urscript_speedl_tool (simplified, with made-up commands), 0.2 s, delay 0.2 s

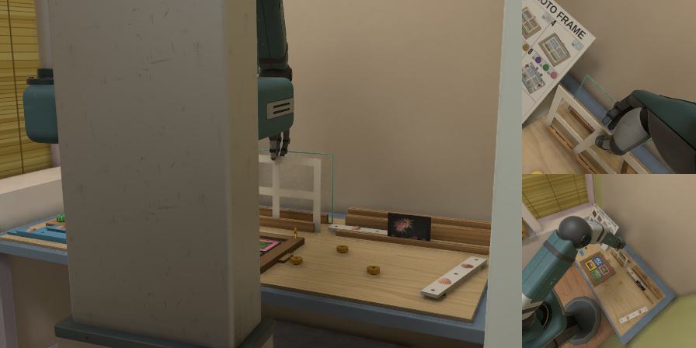R 35 254 1564, -10 99 3, 33 0 94, 22, tips 15 29 124, 21 66 126, 4 65 125. Base. Camera 1259, 0 19 98, 100 1 0

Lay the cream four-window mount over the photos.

speedl(in_tool([-0.002, 0.004, -0.001, -0.03, -0.02, -0.01]), a=5)
rq_move(196)
set_thumb([0.000, 0.000, 0.000])
set_index([0.000, 0.000, 0.000])
set_middle([0.000, 0.000, 0.000])
set_base([0.000, 0.000, 0.00])
